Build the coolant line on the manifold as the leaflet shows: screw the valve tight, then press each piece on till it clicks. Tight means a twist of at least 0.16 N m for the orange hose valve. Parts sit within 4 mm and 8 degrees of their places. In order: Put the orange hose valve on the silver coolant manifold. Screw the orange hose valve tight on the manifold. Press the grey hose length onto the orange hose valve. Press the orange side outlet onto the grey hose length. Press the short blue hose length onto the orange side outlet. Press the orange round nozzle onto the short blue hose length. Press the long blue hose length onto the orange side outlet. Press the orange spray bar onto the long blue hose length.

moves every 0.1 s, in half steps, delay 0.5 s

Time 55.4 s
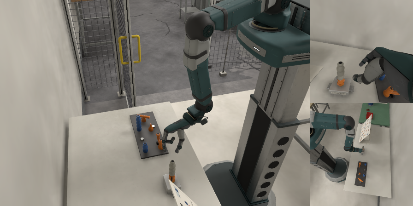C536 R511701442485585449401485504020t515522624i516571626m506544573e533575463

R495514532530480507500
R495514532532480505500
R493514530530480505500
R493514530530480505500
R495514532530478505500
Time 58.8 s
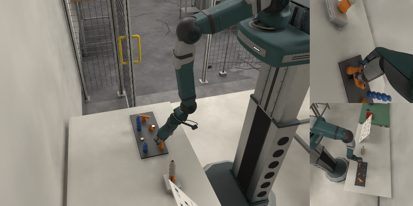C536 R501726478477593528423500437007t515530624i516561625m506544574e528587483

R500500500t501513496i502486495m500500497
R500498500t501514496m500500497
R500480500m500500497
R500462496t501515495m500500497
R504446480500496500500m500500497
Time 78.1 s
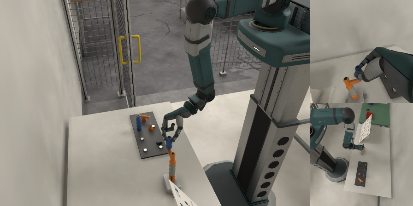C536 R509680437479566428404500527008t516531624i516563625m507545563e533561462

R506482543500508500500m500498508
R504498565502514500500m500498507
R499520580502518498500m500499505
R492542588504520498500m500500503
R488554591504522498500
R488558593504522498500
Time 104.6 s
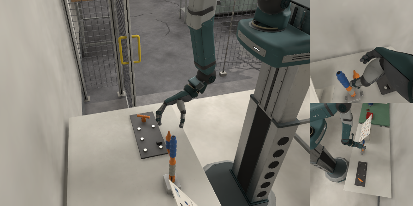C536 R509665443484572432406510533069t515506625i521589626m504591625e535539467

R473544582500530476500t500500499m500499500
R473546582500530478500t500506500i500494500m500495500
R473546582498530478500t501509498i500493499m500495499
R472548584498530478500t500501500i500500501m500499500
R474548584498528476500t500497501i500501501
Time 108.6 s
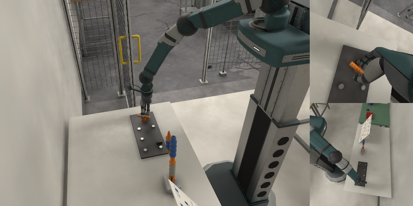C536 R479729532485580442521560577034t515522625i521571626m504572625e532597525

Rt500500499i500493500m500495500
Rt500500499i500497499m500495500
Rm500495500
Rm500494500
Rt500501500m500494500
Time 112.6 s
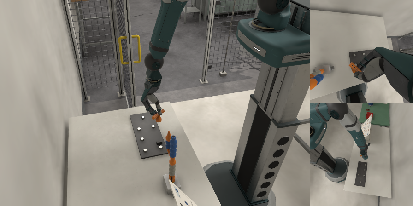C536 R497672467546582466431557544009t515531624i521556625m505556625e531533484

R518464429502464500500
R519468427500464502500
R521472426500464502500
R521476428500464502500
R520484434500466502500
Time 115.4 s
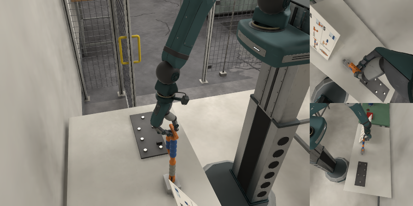C536 R510657423551585512419552474009t516531624i521556626m504555626e547525458

R504522500
R504526500i499493497m500498499
R506526501
R500500500500500500500
hold
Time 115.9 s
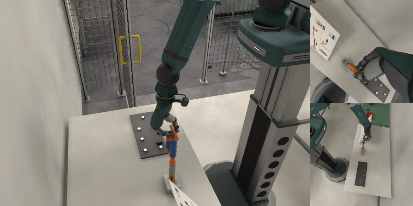C536 R509659423551585512419552474010t516528625i521553625m504552624e546527458

Rt501520494i500494497m500496498
hold
hold
hold
R500500500
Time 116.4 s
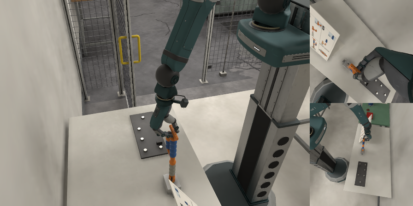C536 R509660423550586512418551474011t515527625i520551624m504553624e546528457

hold
R500498498
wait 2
R500500500
Rt501514497i500494498
Rt500505499i500498499m500499499
Rt500499500i500501500m500501500
Rt500497500i500503500m500504500
Rt500495499i500505500m500506500
Rt500497499i500511501m500511501
Rt500500499i500510501
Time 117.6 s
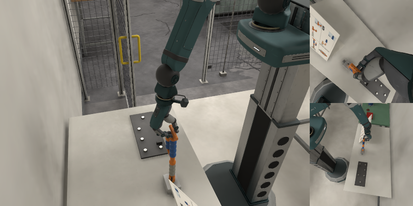C536 R509660423550586511418551474011t515526625i521552624m503553624e546527458

Rt500505500i500507501
R500496500t500499500i500509501m501508501
R500482500t500487500i500519500m501518500
R502466502t500485500i500517500
R513450509t500490500m500511500
R524442520
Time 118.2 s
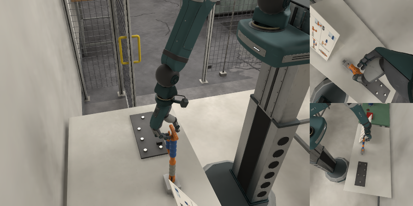C536 R509660423550586512418552474026t515523624i521563625m503564625e546527458

R545450536
R562462550
R565472554500502498500
R558478547
R545484536
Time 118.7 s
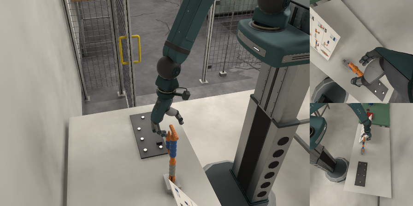C536 R511651424550586511418551474056t515511625i521582625m504582625e548522459

R530488525
R515494511
R506498505
hold
hold
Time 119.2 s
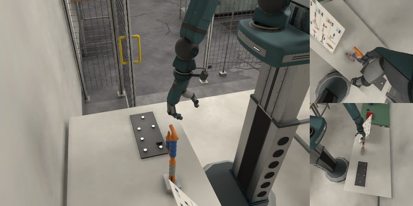C536 R526643436550586511418551475057t515511624i521583625m504583625e557507466

R500500500500500500500
hold
hold
hold
hold
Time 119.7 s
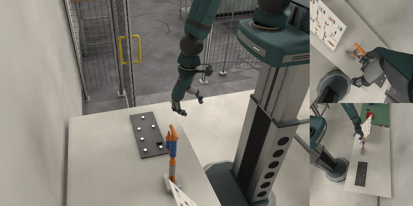C536 R529641438551586511418552475057t515511624i521583625m504583625e559504468

hold
hold
hold
hold
hold
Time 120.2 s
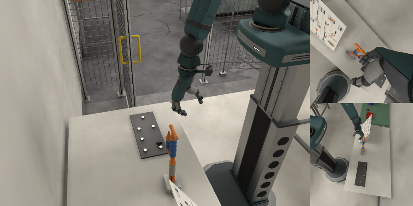C536 R529641438551586511418552475057t515511624i521583625m504583625e559504468

done
